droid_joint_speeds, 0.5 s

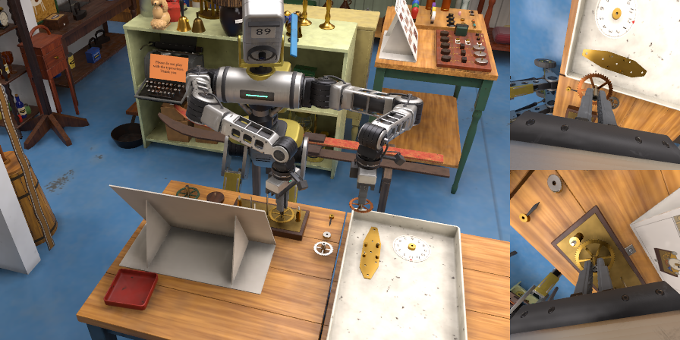R joints 102 -15 -107 62 -70 79 11, 429 139 76, 0 0 -100, 88 -48 0, 10. L joints 104 65 -92 92 96 -101 -63, 449 372 160, 0 0 -100, 100 -1 0, 11. Torso joints 304. Base. Camera 1556 278 1049, -79 -16 -59, -19 98 0

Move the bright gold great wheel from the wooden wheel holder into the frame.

[-0.03, 0.00, -0.02, 0.00, -0.01, -0.02, 0.00, 0.78, 0.00, 0.00, 0.00, 0.00, 0.00, 0.00, 0.00, 1.00, 0.000, 0.000, 0.000, 0.000]
